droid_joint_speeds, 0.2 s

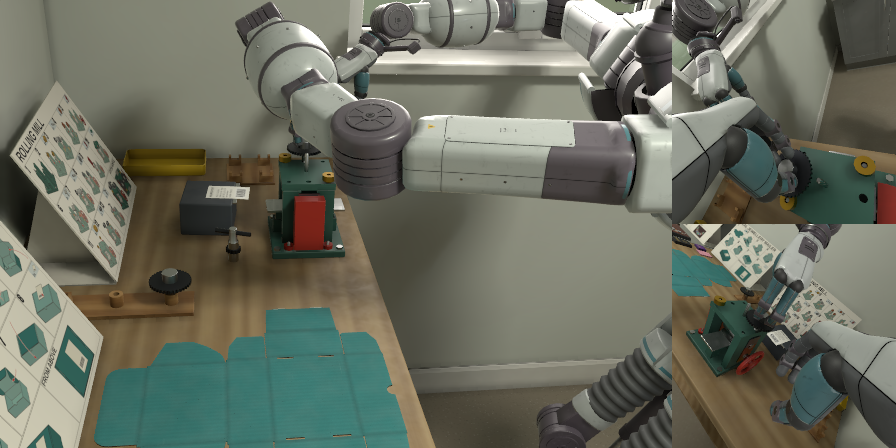R joints 141 85 -118 111 106 -44 -22, 649 -423 197, 11 9 -99, 76 63 14, 37, tips 21 29 153, 33 87 154, 9 86 154. L joints 109 1 -76 65 109 -83 -61, 699 -257 212, 2 4 -100, 56 83 5, 20, tips 22 -34 153, 34 -75 154, 8 -76 154. Torso joints 464. Base. Camera 503 1159 758, 8 -88 -47, -99 -11 5

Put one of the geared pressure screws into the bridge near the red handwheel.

[0.00, -0.01, 0.00, -0.01, 0.01, 0.00, -0.01, 0.69, 0.000, 0.000, 0.000, 0.000, 0.000, 0.000, 0.000, 0.000, 0.000, 0.00, -0.01, 0.00, -0.01, 0.00, 0.00, -0.01, 0.82, 0.001, 0.006, 0.002, 0.000, -0.007, 0.000, 0.000, -0.006, 0.001, 0.000, 0.000, 0.000, 0.00]
